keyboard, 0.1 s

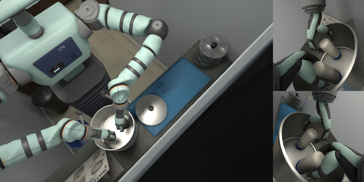R -197 731 68, -1 100 0, 99 1 -13, 54, tips 13 6 105, 18 72 106, 3 73 106. L -126 729 131, 0 100 1, 2 -1 100, 54, tips 13 -6 105, 18 -72 106, 4 -73 105. Base. Camera 989, -7 93 36, 100 7 0

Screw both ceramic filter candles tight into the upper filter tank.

R> r1 q7 L> q7 x1
